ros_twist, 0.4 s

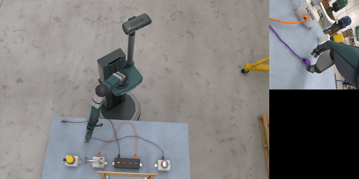R 284 -504 881, -17 -22 -96, 68 -73 4, 42, tips 15 18 124, 24 75 125, 6 75 125. Base. Camera 878 -536 3116, -31 27 -91, 56 83 5

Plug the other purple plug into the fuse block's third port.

twist: {linear: {x: -0.003, y: 0.002, z: -0.053}, angular: {x: 0.00, y: 0.00, z: 0.00}}
gripper: {position: 0.030}
thumb: {thumb_x: 0.000, thumb_y: 0.011, thumb_z: 0.000}
index: {index_x: 0.000, index_y: -0.009, index_z: 0.000}
middle: {middle_x: 0.000, middle_y: -0.015, middle_z: 0.000}
cmd_vel: {linear: {x: 0.000, y: 0.000}, angular: {z: 0.000}}
